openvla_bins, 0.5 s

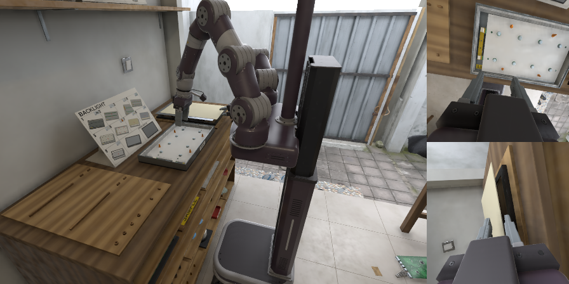R 65 -210 1534, -68 -5 74, 34 87 37, 30. L -148 -101 1046, -15 83 54, 32 -47 82, 61. Base. Camera 637, -1 -87 -50

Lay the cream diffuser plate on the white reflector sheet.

121 128 137 128 128 128 24 128 128 128 128 128 128 164 128 128 128
